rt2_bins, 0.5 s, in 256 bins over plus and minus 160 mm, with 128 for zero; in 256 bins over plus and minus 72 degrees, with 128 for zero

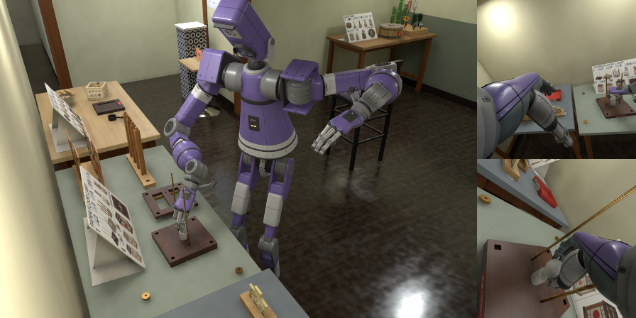R 479 -76 98, 27 -15 -95, 91 35 20, 36, tips 15 20 125, 23 72 125, 7 71 126, -10 40 65. L 288 400 490, 17 -38 -91, -95 20 -26, 96, tips 15 12 123, 21 -106 124, 4 -106 125, -13 -107 122. Base. Camera 1375 747 1095, -73 -45 -51, -52 85 -2

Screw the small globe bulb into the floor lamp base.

0 127 127 128 128 128 135 205 128 139 125 127 123 127 127 123 126 128 128 126 128 128 128 128 128 128 0 128 128 128 128 128 128 128 128 128 128 128 128 128 128 128
